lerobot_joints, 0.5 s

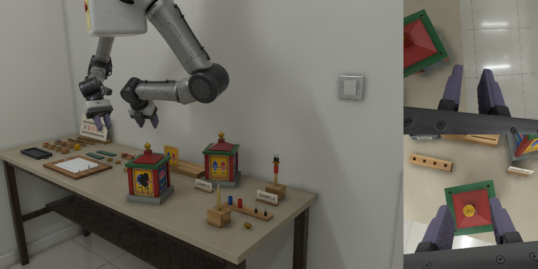R joints 35 17 -129 123 -18 -80 -101, 101 24 318, 36 47 -81, 80 -61 0, 50. L joints -14 42 -99 124 -40 -53 -146, -68 49 317, 18 -56 -81, -95 -30 0, 24. Torso joints 750. Base. Camera -146 -1347 610, 31 92 -24, 94 -33 -3
{"right_j1.pos": 34.8, "right_j2.pos": 16.6, "right_j3.pos": -128.6, "right_j4.pos": 122.7, "right_j5.pos": -18.2, "right_j6.pos": -80.0, "right_j7.pos": -100.8, "right_grip.pos": 53, "left_j1.pos": -14.3, "left_j2.pos": 41.9, "left_j3.pos": -98.6, "left_j4.pos": 123.7, "left_j5.pos": -39.8, "left_j6.pos": -52.5, "left_j7.pos": -145.9, "left_grip.pos": 26, "t1.pos": 749.6, "forward.pos": 0.0, "left.pos": 0.0, "turn_left.pos": 0.0}

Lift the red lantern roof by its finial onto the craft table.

{"right_j1.pos": 29.6, "right_j2.pos": 15.6, "right_j3.pos": -125.9, "right_j4.pos": 111.5, "right_j5.pos": -21.1, "right_j6.pos": -72.0, "right_j7.pos": -101.1, "right_grip.pos": 53, "left_j1.pos": -14.3, "left_j2.pos": 42.0, "left_j3.pos": -98.6, "left_j4.pos": 123.8, "left_j5.pos": -39.7, "left_j6.pos": -52.6, "left_j7.pos": -146.0, "left_grip.pos": 26, "t1.pos": 749.2, "forward.pos": 0.0, "left.pos": 0.0, "turn_left.pos": 0.0}
